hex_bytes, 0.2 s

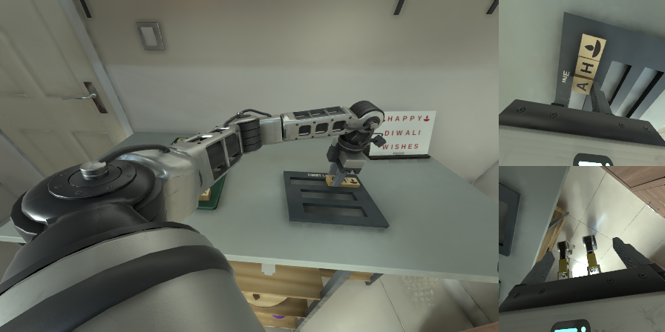R 344 210 36, 0 100 0, 61 0 -79, 110. L 272 354 401, 0 100 8, -8 8 -99, 33. Base. Head 52 37. Camera 394, 0 61 80, 100 0 0

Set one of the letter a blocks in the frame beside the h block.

800800800800800800000817807833800800800D1C800800800800800
